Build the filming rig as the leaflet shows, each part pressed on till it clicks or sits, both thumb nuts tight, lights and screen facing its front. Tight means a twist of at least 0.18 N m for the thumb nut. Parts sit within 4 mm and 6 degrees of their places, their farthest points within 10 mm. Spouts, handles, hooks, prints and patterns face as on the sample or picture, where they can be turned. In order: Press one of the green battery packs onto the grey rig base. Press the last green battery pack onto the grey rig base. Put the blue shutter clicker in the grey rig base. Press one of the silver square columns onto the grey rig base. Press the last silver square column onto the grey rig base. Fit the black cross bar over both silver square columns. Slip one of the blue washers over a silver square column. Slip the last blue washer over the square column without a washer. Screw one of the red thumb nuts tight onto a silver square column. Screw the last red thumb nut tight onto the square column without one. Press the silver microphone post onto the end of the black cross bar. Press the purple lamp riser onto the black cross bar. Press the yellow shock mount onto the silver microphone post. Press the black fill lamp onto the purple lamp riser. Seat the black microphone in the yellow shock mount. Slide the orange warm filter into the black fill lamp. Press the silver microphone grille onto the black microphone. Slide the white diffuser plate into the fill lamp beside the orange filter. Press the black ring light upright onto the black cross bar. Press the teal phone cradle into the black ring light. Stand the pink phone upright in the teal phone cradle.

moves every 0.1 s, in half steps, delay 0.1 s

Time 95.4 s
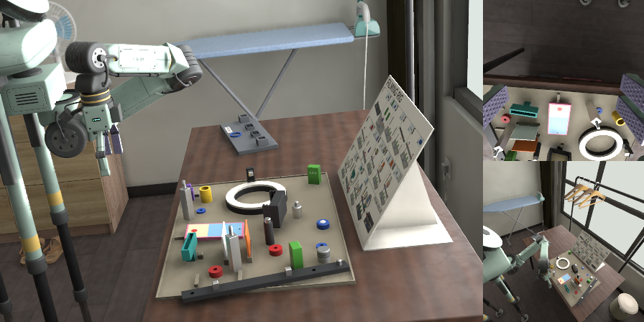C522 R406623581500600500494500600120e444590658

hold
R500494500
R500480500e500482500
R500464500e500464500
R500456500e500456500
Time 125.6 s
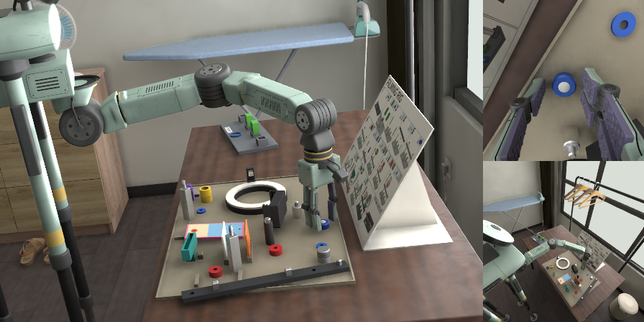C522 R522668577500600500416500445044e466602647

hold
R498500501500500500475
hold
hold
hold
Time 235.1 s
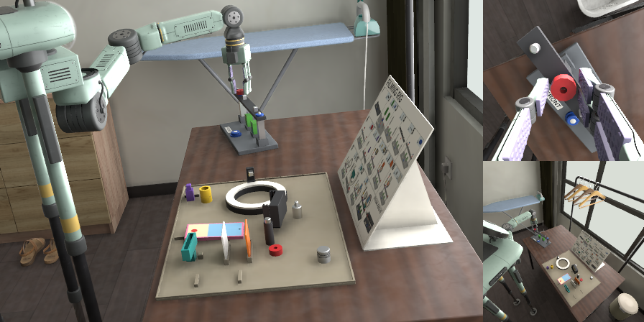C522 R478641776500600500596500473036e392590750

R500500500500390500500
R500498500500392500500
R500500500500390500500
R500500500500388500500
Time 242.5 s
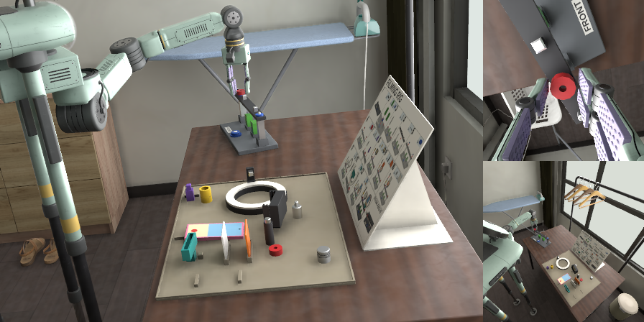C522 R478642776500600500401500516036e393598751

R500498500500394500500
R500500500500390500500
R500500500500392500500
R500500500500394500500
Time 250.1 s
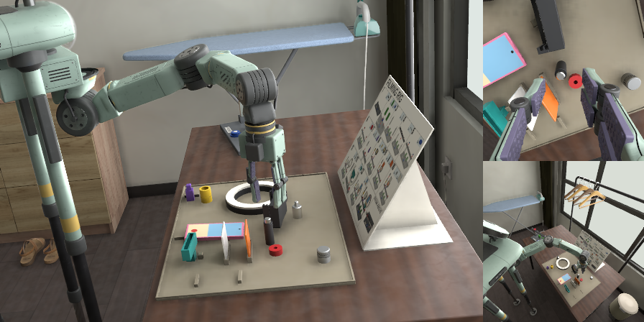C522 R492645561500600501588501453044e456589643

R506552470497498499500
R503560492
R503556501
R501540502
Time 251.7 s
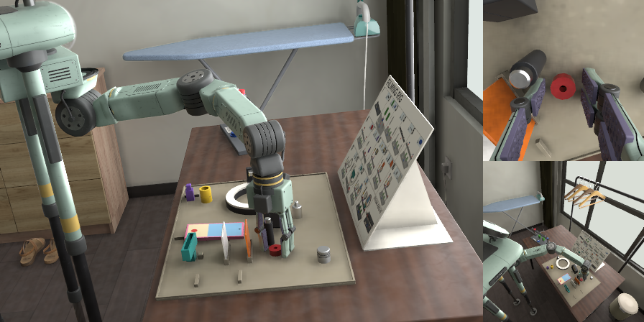C522 R494669553500600500589500454044e456602636

hold
hold
hold
hold
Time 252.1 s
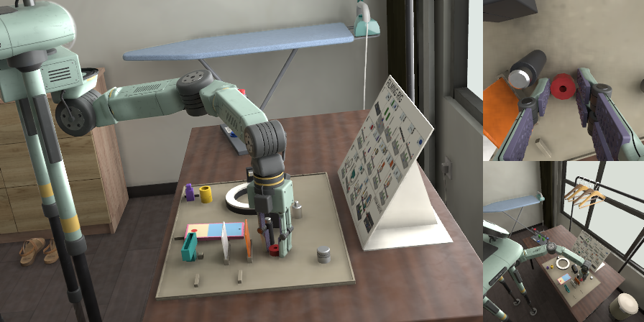C522 R494669553499600500589501454029e456602635

hold
hold
hold
hold
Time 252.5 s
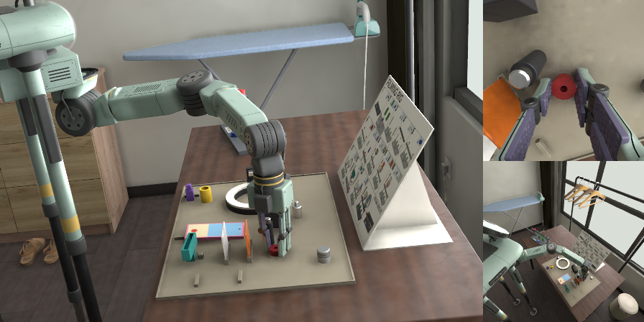C522 R494669553499600500589501454028e456602635

hold
hold
hold
R500484500
R500464500
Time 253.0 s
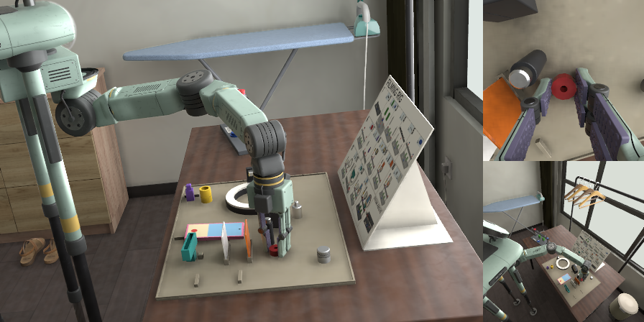C522 R494669553499600500589501454028e456602635

R500440500
R498426501
R498430507
R501440519
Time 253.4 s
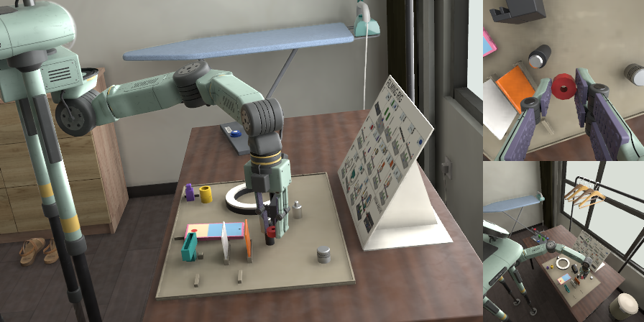C522 R493655553500600500589500454028e455597635

R501452549500502500500
R499460575
R500464596e514476599
R500472601
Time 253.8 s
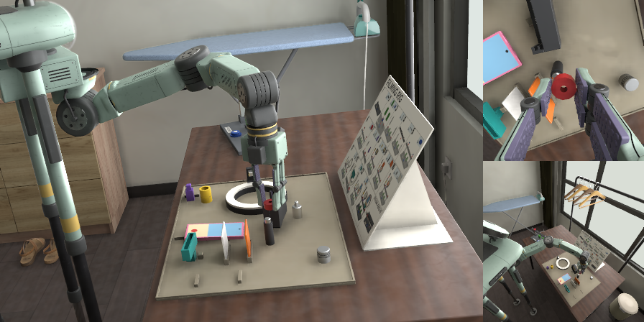C522 R493645566500600500589499454028e456589646

R499478605503502501500
R499480610
R500482607501502502500
R500486607
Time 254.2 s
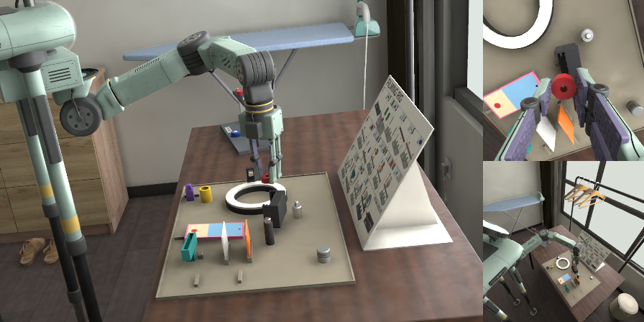C522 R493640589501600500588499453028e457584669

R499486605
R499486610501502502500
R500488607
R501490604
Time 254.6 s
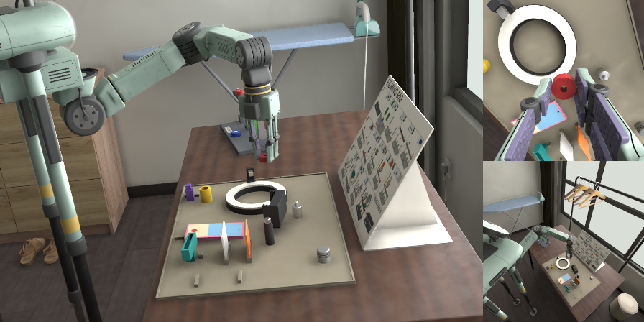C522 R493636612500600500588500452028e452581690

R500492607502502499500
R498492608e460506581
R498492608501502502500
R499494605501502502500
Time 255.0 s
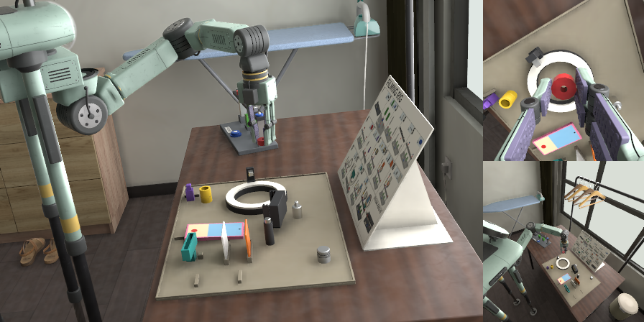C522 R493634636501600500587499451028e443581709

R502494606
R501494604
R501494609500502500500
R498496608
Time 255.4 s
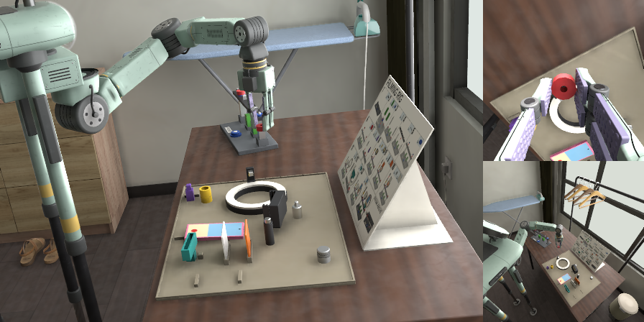C522 R493633659500600500587500450028e433582723

R499496605
R499498605503502501500
R499500603
R500500607e456518536
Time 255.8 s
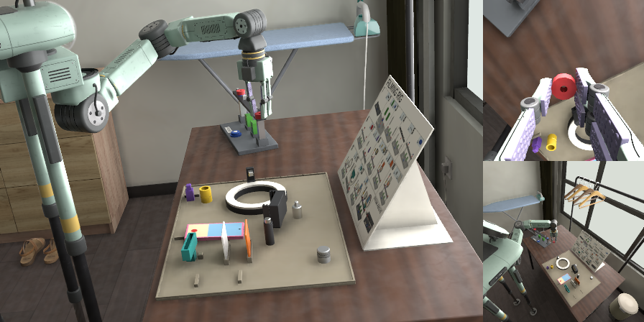C522 R493632683500600500586500448028e421584734

R500502607500502500500
R499504605
R499506592
R500512579
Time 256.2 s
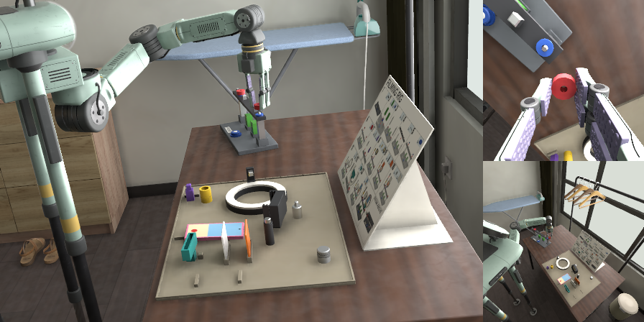C522 R492633706500600499585500448028e412588741

R500518545
R501520519
R500512506
hold
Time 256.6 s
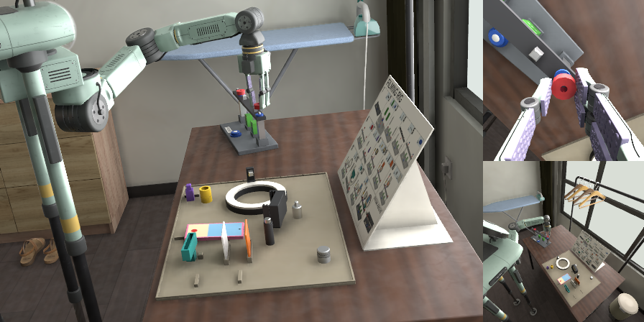C522 R492637715500600500585500448028e408590744

hold
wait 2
R499508498
R499516498
R499518498
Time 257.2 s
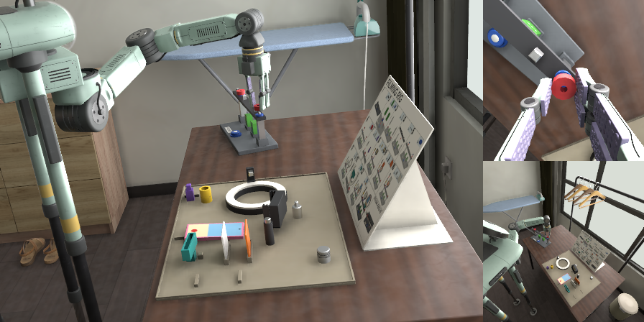C522 R492638715500600500585500448028e408591744

R500516500
R500510500
hold
hold
R500506500500546500500
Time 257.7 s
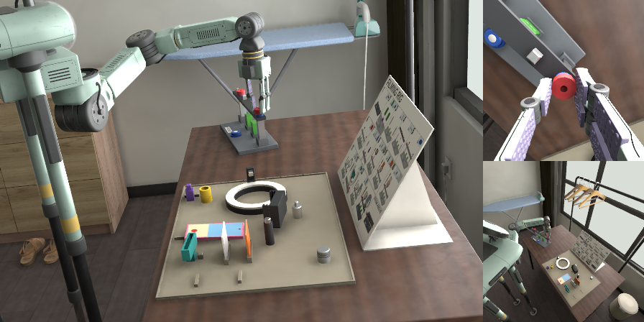C522 R492640715500600500585500448028e408592745

R500506500500592500500
R500506500500606500500
R500506500500610500500
R500506500500610500500e498500501
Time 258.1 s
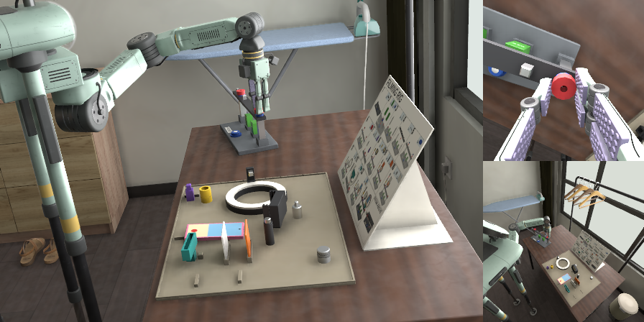C522 R492640715500600500546500411028e408594745

R500506500500612500500
R500504500500608500500
R500504500500610500500
R500504500500610500500e498498501
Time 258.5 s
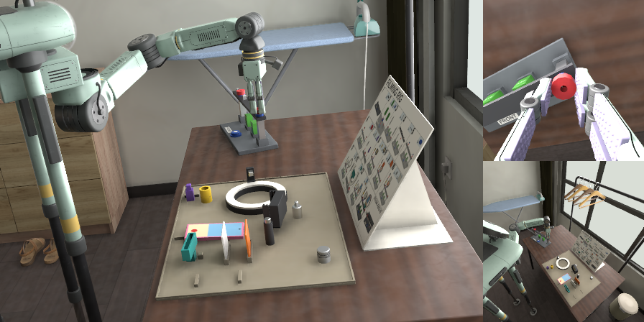C522 R492640715500600500467500406028e409596745

R500504500500610500500e495482498
R498504501502608499500
R499504503502610499500
R501504502500610500500e500500500
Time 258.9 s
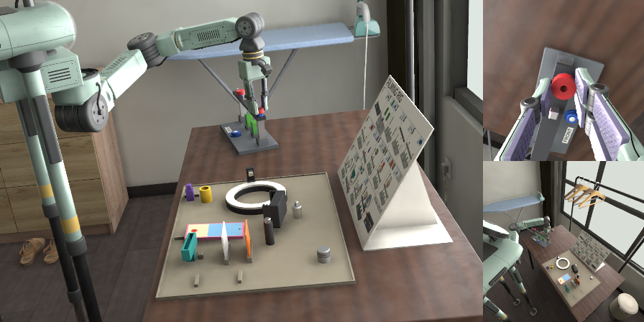C522 R492640715500600500408500461028e408595745

R501504502500610500500e497490499
R501504502502610499500
R501504502502608499500
R501504502500608500500e501510502
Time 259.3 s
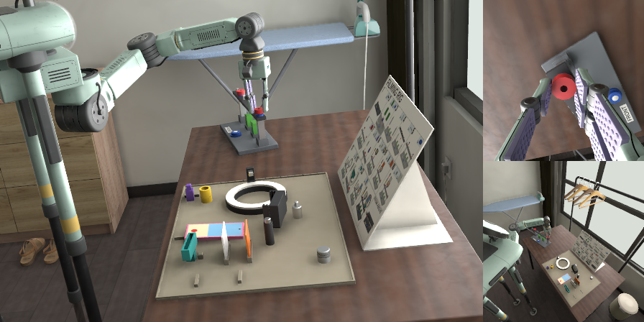C522 R492640714500600500409500541028e409595745

R501504502500608500500e496490500
R501504502502608499500
R501504502500606500500
R501504502500586500500
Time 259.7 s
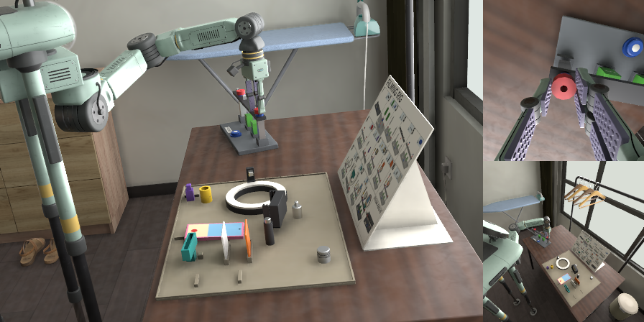C522 R492640715500600500468500595028e409595745

R501504502502564499510
R501504502500534500508
hold
hold
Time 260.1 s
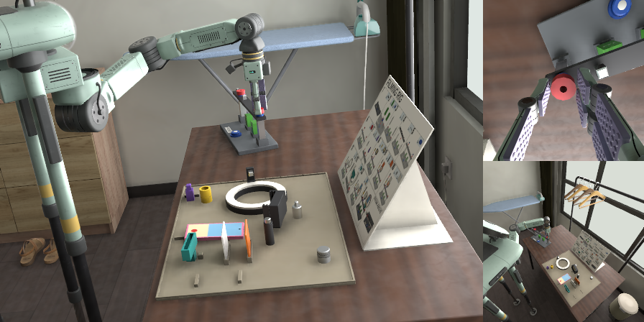C522 R492641715500600500516500599035e409597746

hold
hold
R502500499500456500500
R500500500500410500500
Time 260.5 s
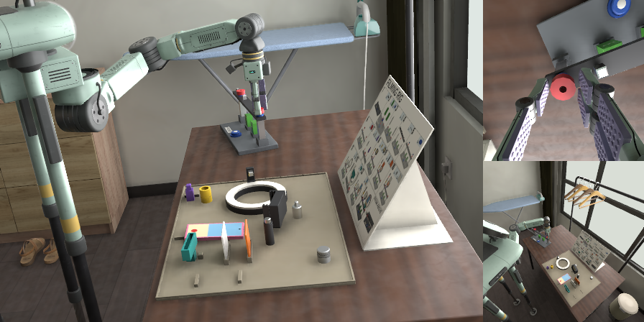C522 R492641715500600500511500599036e409598746

R500500500500396500500
R500500500500394500500
R500500500500392500500
R500500500500392500500
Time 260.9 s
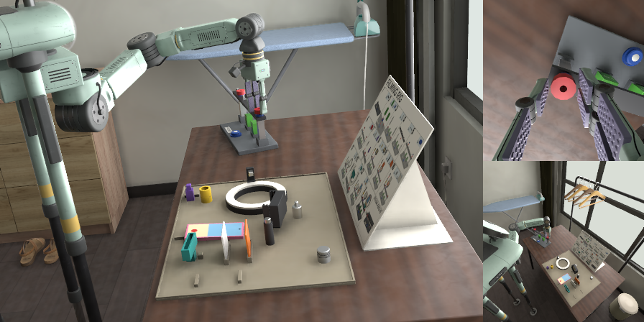C522 R492641715500600500438500578036e408594745

R500500500500394500500
R501500502500394500500
R500498500499394498500
R500498500500394500500
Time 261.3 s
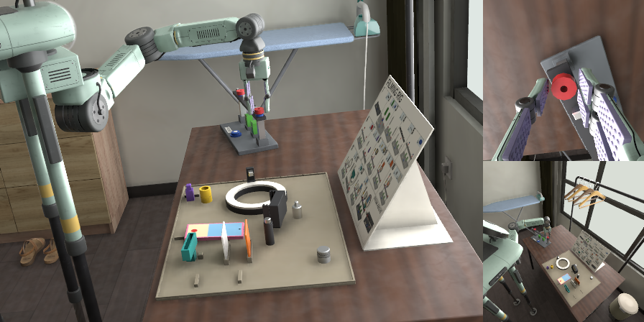C522 R492641715500600500400500509036e407590744

R500500500500394500500e495470491
R500500500500394500500
R500500500499394498500e498498501
R500500500500392500500
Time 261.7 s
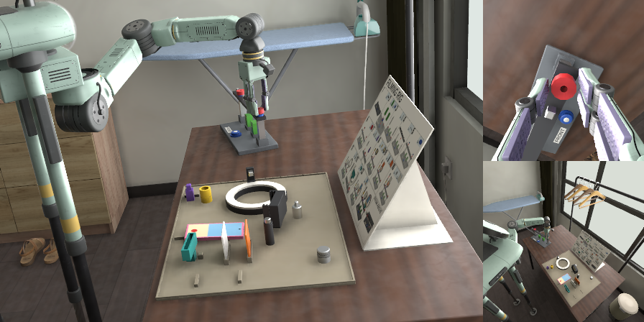C522 R492640715500600500425500434036e406584743

R500502500500394500500
R500500500500394500500e501506502
R500498500499394498500
R500500500500394500500e498500501
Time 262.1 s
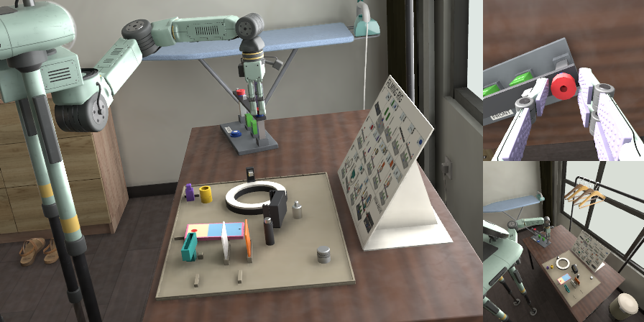C522 R492640715500600500496500400036e406584743

R500500500500394500500e501506502
R502500499500394500500
R500502500500394500500e499494498
R500500500500392500500e500510504
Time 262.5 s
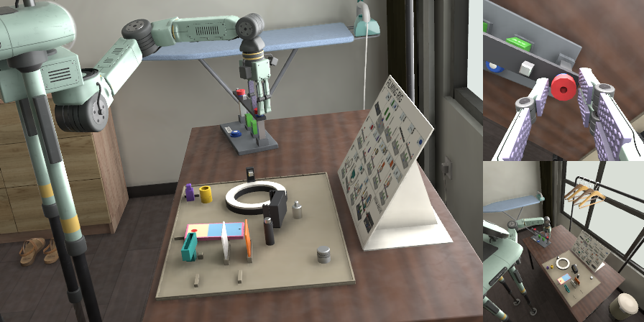C522 R492641715500600500569500428036e406583742

R500500500500394500500
R500500500500396500500e500500500
R500498500500396500500e499506503
R500500500500396500500
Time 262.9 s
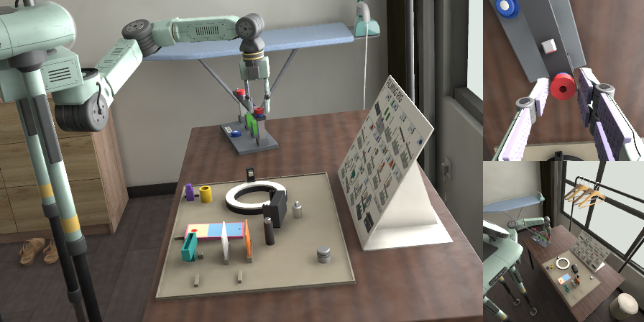C522 R492640715500600500600500500036e406584743

R500502500500416500500
R500500500499440498500
R500498500500468500500
R498500501
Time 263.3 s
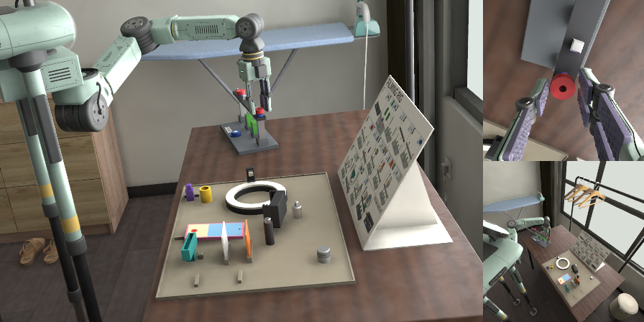C522 R492640715500600500585500553036e406581742

R500500500500498500500
R500500500500500500483
hold
R500502500
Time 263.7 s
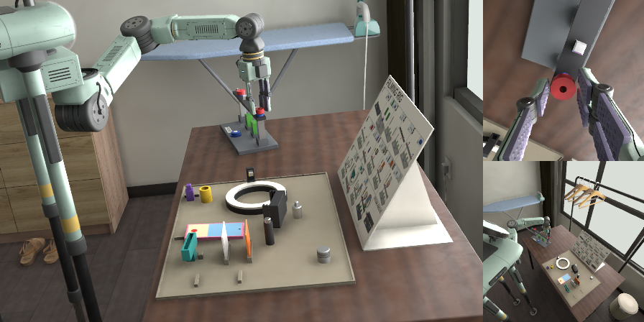C522 R492640715500600500584500555031e406581742

hold
hold
hold
hold
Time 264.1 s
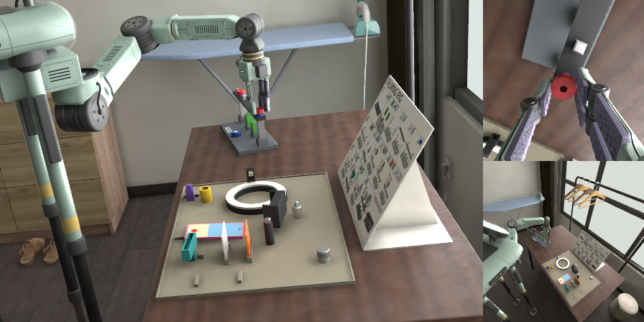C522 R492640715500600500584500555028e406581742

hold
hold
hold
R500502500500544500500
R500502500500590500500
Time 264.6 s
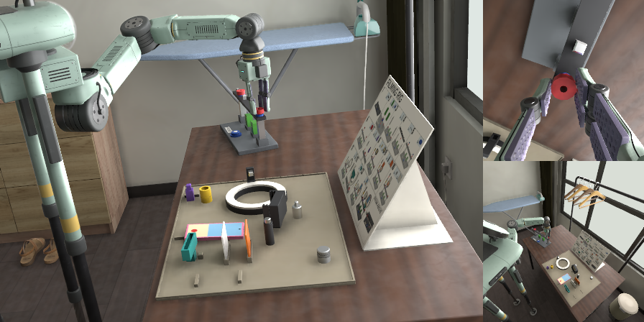C522 R492640715500600500584500555028e406581742

R501502502500604500500
R500502500500606500500e504534511
R500502500500608500500
R500502500500608500500
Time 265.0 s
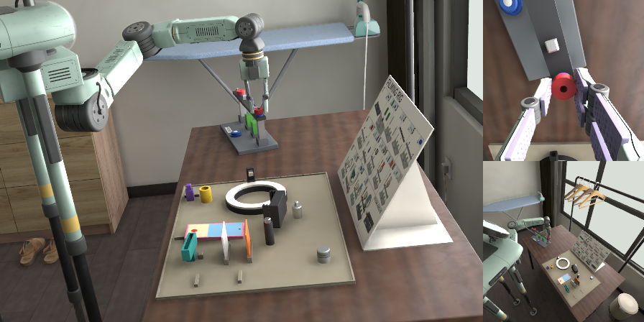C522 R492640715500600500599500485028e407586744

R500502500500606500500
R500502500500606500500
R500502500501608502500
R500502500501608502500
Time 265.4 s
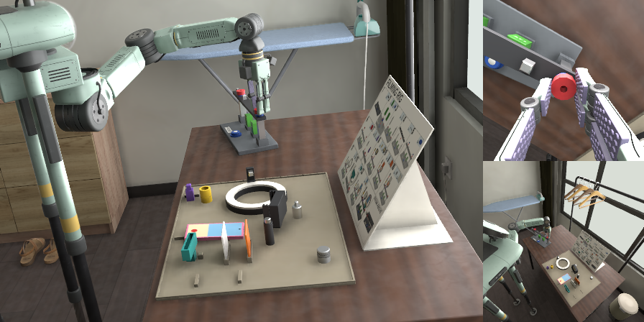C522 R492641715501600500557500418028e407592745

R500502500500606500500
R500502500500604500500
R500502500502606499500
R500502500502608499500e499494498
